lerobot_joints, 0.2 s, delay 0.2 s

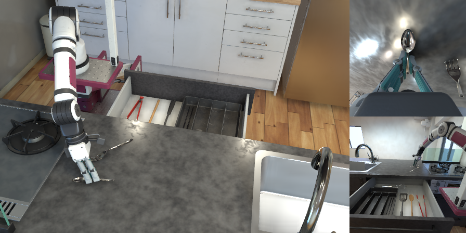R joints -30 55 -8 66 25 47 81, 931 357 871, 14 28 -95, -92 -31 -23, 5. Torso joints 361. Camera 1665 768 1803, -76 -14 -64, -21 98 3
{"j1.pos": -30.2, "j2.pos": 55.3, "j3.pos": -8.4, "j4.pos": 66.1, "j5.pos": 24.6, "j6.pos": 46.6, "j7.pos": 81.0, "grip.pos": 5, "t1.pos": 361.2}

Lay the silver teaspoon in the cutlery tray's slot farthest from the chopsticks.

{"j1.pos": -30.2, "j2.pos": 53.5, "j3.pos": -8.6, "j4.pos": 67.1, "j5.pos": 24.4, "j6.pos": 47.4, "j7.pos": 81.1, "grip.pos": 0, "t1.pos": 361.1}
